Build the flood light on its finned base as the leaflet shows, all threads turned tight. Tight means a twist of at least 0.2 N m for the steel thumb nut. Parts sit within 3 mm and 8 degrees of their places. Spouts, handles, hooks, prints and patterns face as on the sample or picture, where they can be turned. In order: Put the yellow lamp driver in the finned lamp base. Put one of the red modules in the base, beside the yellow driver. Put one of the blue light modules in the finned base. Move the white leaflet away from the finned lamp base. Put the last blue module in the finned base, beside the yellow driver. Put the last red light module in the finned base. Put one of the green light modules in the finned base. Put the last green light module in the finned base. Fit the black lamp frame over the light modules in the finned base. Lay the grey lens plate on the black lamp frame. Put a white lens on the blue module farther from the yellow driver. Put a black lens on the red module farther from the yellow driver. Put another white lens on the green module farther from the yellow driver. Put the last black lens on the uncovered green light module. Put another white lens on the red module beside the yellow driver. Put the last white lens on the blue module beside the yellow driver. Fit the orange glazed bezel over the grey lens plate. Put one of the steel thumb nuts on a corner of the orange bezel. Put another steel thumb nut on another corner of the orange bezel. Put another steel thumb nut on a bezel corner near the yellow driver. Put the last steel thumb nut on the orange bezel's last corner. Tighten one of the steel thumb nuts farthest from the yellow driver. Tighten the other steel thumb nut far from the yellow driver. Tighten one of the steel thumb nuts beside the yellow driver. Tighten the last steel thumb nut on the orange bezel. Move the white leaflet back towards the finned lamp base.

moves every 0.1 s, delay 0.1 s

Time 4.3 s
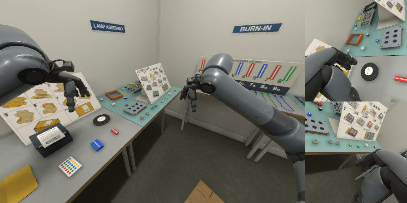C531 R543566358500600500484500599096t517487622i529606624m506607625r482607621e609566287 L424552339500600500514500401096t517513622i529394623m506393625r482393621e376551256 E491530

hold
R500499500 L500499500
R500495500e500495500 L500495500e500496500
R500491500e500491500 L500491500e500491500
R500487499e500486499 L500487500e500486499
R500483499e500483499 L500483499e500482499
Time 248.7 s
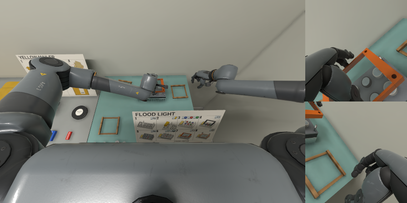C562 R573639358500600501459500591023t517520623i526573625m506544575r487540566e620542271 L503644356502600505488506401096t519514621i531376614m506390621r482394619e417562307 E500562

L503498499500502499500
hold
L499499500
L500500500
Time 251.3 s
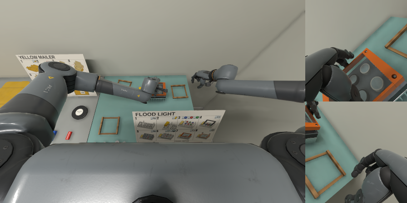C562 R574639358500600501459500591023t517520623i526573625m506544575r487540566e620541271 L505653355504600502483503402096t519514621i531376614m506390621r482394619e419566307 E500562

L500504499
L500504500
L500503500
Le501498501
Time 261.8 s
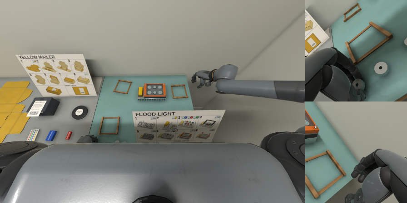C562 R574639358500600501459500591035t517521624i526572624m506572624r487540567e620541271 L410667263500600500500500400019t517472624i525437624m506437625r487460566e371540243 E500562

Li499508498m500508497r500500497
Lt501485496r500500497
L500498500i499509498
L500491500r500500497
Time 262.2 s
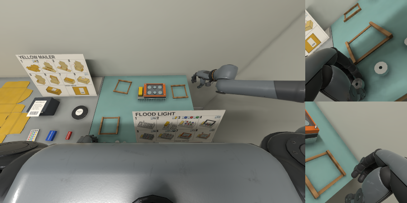C562 R574639358500600501459500591035t517521624i526572624m506572624r487540567e620541271 L410667263500600500500500400018t517471623i525437625m506437625r487460562e371540243 E500562

L501483503
L509477519500501500500
L517475538500503500500i499508497r500499497
L522482550500504500500
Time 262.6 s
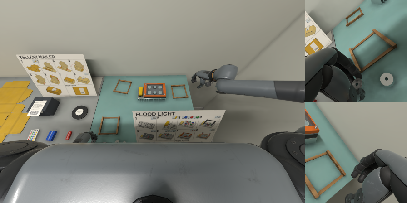C562 R574639358500600501459500591035t517521624i526572624m506572624r487540567e621541271 L412659269500600500499500400018t516471623i525437625m506437625r487460559e372534241 E500562

L523490555500504500500
L523494556500504499500
L524495556500504499500r500499499
L524495555500503500500
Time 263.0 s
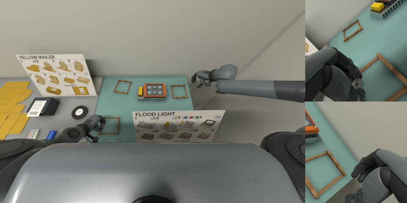C562 R574639358500600501459500591035t517521624i526572624m506572624r487540567e620541271 L422655292501600500493500400018t516471623i525437625m506437625r487459557e371535244 E500562

L524495555500503500500e503517532
L524495556500503500500e506515537
L525495555500504500500e509513538
L529495552500504500500
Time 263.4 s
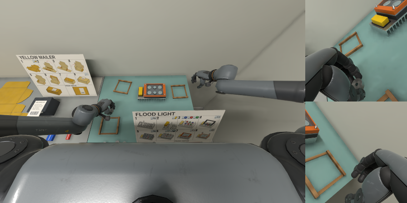C562 R574639358500600501459500591035t517521624i526572624m506572624r487540567e620542271 L433653317501600499487499401018t516471623i525437625m506437625r486458556e372542258 E500562

L534493549500503500500
L540492544500503500500
L546492539500504500500
L550493532500503500500e528509543
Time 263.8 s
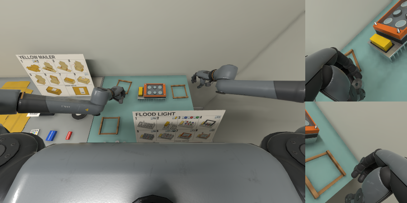C562 R574639358500600501459500591035t517521624i526572624m506572624r487540567e621542271 L449650338502600498481499402018t516471623i525437625m506437625r486458556e379548275 E500562

L553492527500503500500e532506542
L555492524500504500500e534507538
L557491522500504500500e536505535
L557491521501504500500e540505533
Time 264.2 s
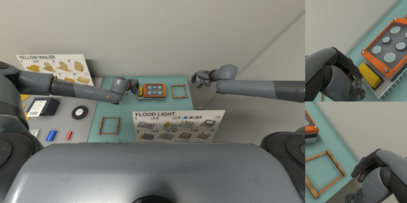C562 R574639358500600501459500591035t517521624i526572624m506572624r487540567e620541271 L473648350502600497476498403018t516471623i525437625m506437625r486458556e392551293 E500562

L557491521501503500500e543504530
L556492521500503500500e544504526
L556491521500504499500e545503522
L556492521500504499500e548504519
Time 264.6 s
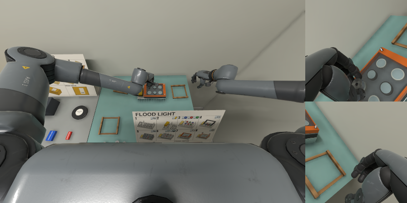C562 R574639358500600501459500591035t517521624i526572624m506572624r487540567e620542271 L498644359501600497471498404018t516471623i525437625m506437625r486458556e411553307 E500562

L554492520500504499500e548504515
L544493515e540503510
L529495511501502500500e527501505
L514497505
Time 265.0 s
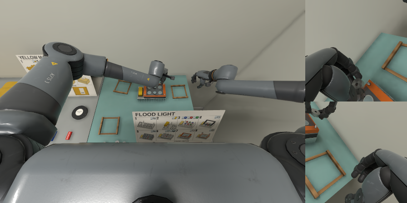C562 R573639358500600501459500591035t517521624i526572624m506572624r487540567e620542271 L519641367502600497466497406018t516471623i525437625m506437625r486458556e430554313 E500562

hold
L499499500
hold
L500501500
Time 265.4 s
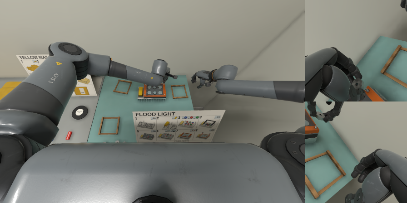C562 R574639358500600501459500591035t517521624i526572624m506572624r487540567e621542271 L521641368502600497466498406018t516471623i525437625m506437625r486458556e435554314 E500562

L500508500501500500500
L499514499502500501500
L499514499502500501500
L499510500
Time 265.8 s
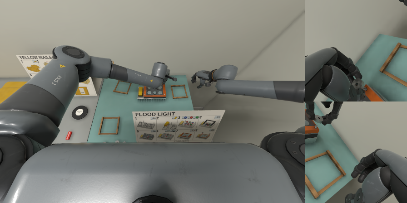C562 R574639358500600501459500591035t517521624i526572624m506572624r487540567e620542271 L521645367501600499466499406018t516471623i525437625m506437625r486458556e435557313 E500562

L499506500
hold
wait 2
L500501500
L500503501501500501500
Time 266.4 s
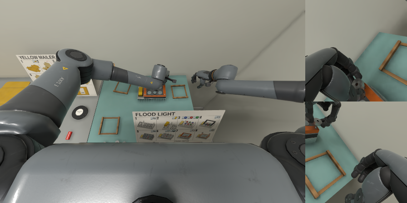C562 R574639358500600501459500591035t517521624i526572624m506572624r487540567e620542271 L521647368501600500466500406018t516471623i525437625m506437625r486458556e435559313 E500562

L501504501
L501504501
L499505501
L499505500
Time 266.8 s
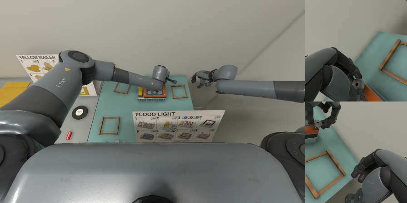C562 R574639358500600501459500591035t517521624i526572624m506572624r487540567e620542271 L521649368500600500466500406018t516471624i525437625m506437625r486458556e436560313 E500562

L499505500
L500505501
Lt503484496
L500500500
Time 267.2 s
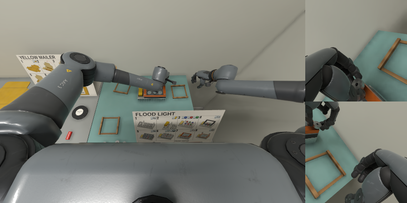C562 R574639358500600501459500591035t517521624i526572624m506572624r487540567e620542271 L521650368500600501466501406018t516472624i525438624m506438624r486458556e437561313 E500562

hold
hold
L499500500
hold
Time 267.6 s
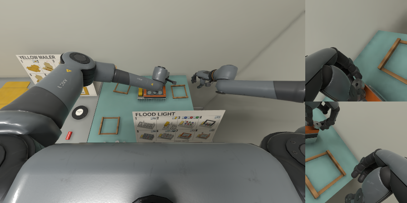C562 R574639358500600501459500591035t517521624i526572624m506572624r487540567e620542271 L521650368500600500466500406018t517472624i525438624m506438624r486458556e437561313 E500562

hold
Lt501489497i500505498m500504498
Lt500497500i500501500m500501500
Lt500501500i500499500m500499500
Lt500502500i500499500m500499500
Lt500502500i500498500m500498500
Lt500502500i500498500m500497500
L500500500i500498500
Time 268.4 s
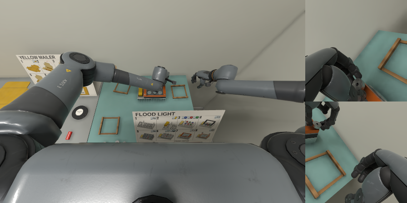C562 R574639358500600501459500591035t517521624i526572624m506572624r487540567e620542271 L521650368500600500466500406022t517474624i525435625m506437624r486458556e436561313 E500562

hold
Lt500499500m500499500r500501503
Lm500499500r500501505
Lm500499500r500501505
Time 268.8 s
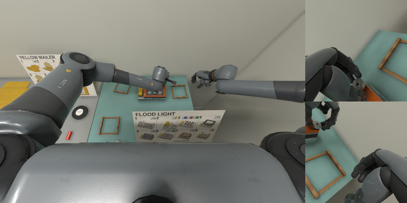C562 R574639358500600501459500591035t517521624i526572624m506572624r487540567e620542271 L521650368500600500466500406025t517475624i525433625m506434624r487458558e437561313 E500562

Lr500501506
hold
L500497500t500502499i500496500m500496500r500501504
L500490500t500506499i501493500m500493500
